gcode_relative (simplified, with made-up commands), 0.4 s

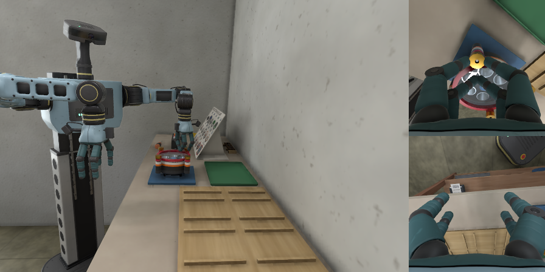R 501 -163 162, 2 0 -100, -66 75 -1, 87, tips 19 -52 131, 19 52 131, -19 52 131, -19 -52 131. L 417 282 121, 0 0 -100, 98 -21 0, 17, tips 19 17 129, 19 -17 130, -19 -3 130, -19 6 130. Base. Camera 1146 -446 422, -62 75 -23, 76 65 5

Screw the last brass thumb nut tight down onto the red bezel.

T1 G91 G1 X0.0 Y0.0 Z0.0 A0.0 B0.0 C0.0 S87.7
T2 G91 G1 X-9.4 Y10.3 Z-0.2 A-0.2 B0.3 C-43.4 S2.4
T2 M100 (index) 1.0 0.2 -1.3
